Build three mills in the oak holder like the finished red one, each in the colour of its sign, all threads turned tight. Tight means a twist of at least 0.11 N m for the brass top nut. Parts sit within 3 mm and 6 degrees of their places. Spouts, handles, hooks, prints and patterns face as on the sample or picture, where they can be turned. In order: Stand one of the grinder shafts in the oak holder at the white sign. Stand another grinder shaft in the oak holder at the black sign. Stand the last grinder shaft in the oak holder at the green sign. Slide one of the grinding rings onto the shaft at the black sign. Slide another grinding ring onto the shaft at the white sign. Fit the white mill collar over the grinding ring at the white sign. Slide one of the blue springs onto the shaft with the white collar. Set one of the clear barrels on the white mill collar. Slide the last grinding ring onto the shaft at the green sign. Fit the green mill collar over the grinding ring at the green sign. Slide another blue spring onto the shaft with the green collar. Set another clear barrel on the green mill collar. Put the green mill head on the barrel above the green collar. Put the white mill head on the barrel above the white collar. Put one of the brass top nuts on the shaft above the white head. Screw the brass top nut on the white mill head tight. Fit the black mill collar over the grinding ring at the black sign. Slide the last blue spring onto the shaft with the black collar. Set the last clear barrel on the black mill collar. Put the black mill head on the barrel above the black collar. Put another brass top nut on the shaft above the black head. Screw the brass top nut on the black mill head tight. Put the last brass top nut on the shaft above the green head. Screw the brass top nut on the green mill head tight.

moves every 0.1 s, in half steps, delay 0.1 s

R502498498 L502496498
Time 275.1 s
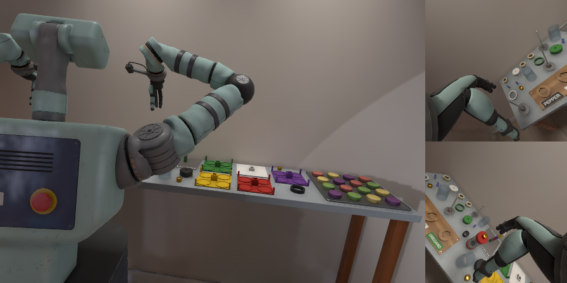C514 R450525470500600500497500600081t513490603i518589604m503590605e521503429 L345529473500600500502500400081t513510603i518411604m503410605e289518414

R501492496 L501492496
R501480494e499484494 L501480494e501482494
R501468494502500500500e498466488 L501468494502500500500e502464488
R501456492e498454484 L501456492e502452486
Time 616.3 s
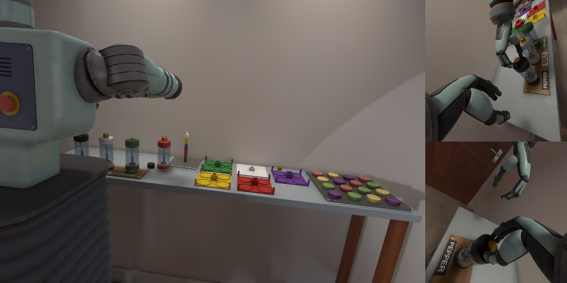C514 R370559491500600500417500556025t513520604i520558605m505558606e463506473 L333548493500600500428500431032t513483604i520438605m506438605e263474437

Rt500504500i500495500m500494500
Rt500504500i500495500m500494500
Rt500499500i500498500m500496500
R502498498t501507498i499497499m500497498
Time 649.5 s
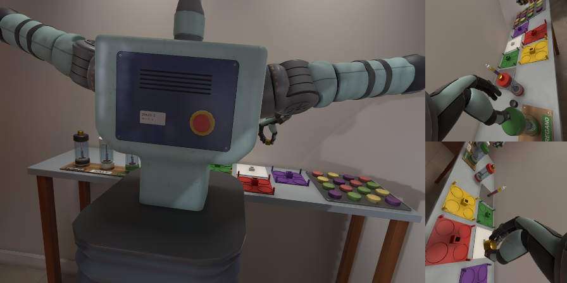C514 R552548470521596521430500572015t512524604i520552605m506551605e613484399 L425548483500600500428500431032t513483604i520438605m506438605e354474427

B499554500
B499559500
B500563500
B500566500
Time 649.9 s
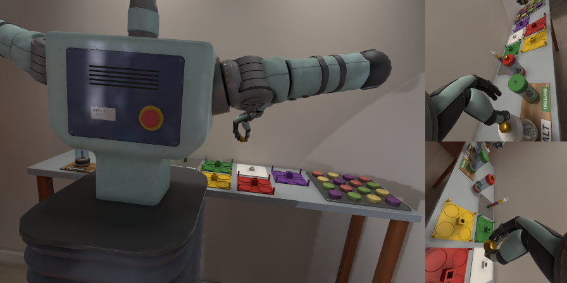C514 R530548472521596521430500571015t512524604i520552605m506551605e594484401 L403548485500600500428500431032t513483604i520438605m506438605e336474429

B499568500
B499568500
B499567500
B499564500
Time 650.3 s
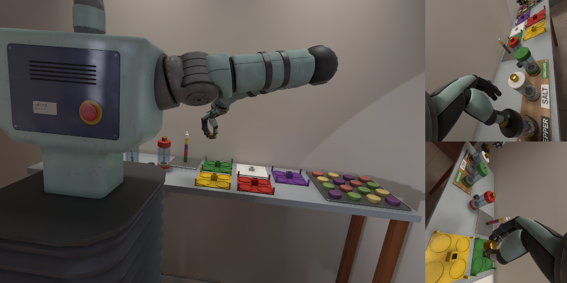C514 R496548475521596521430500571015t512524604i520552605m506551605e557484404 L369548488500600500428500431032t513483604i520438605m506438605e299474432

B499561500
B499556500
B499549500
B499542500
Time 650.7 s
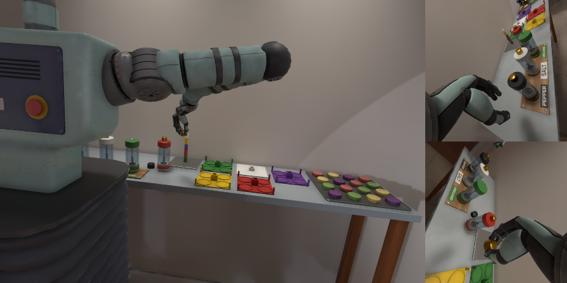C514 R473548477521596521430500571015t512524604i520552605m506551605e538484406 L346549491500600500428500431032t513483604i520438605m506438605e279474434

B499535500
B500527500
B500517500
B500507500
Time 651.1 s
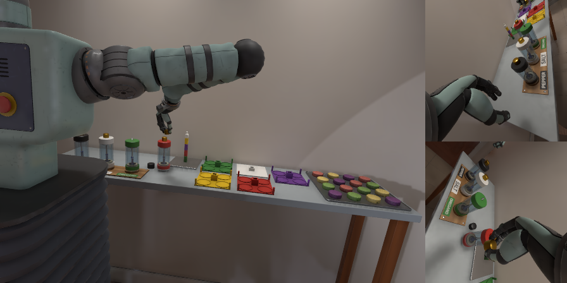C514 R459548479521595521430500572015t512524604i520552605m506551605e522484407 L332549492500600500428500431032t513483604i520438605m506438605e263474436

hold
hold
hold
hold
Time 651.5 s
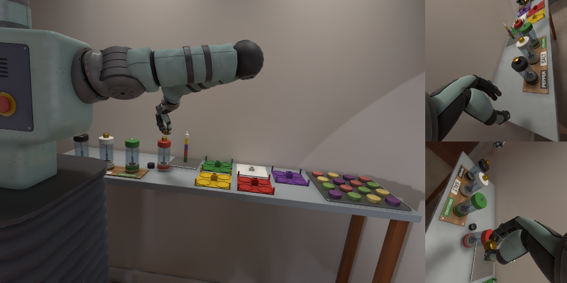C514 R460548479521596521430500572015t512524604i520552605m506551605e520484408 L333548492500600500428500431032t513483604i520438605m506438605e262474436

hold
R496484499
R496474499
R484470500500504500500t501508498
